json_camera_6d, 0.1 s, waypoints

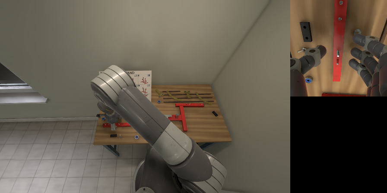R -225 201 962, 0 55 83, -4 -83 55, 51, tips 0 -38 176, 30 36 178, 0 36 178, -30 36 178. Base. Camera 980, 0 -55 -83
{"arm": {"position": [-0.225, 0.201, 0.962], "rotation": [-0.999, 0.031, -0.020, -0.037, -0.832, 0.554], "gripper": 0.051, "thumb": [0.000, -0.038, 0.176], "index": [0.030, 0.036, 0.178], "middle": [0.000, 0.036, 0.178], "ring": [-0.030, 0.036, 0.178]}, "base": [0.000, 0.000, 0.000]}

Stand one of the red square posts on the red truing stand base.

{"arm": {"position": [-0.227, 0.221, 0.992], "rotation": [-0.999, 0.031, -0.021, -0.038, -0.832, 0.554], "gripper": 0.036, "thumb": [0.000, -0.030, 0.176], "index": [0.030, 0.029, 0.178], "middle": [0.000, 0.029, 0.178], "ring": [-0.030, 0.027, 0.178]}, "base": [0.000, 0.000, 0.000]}
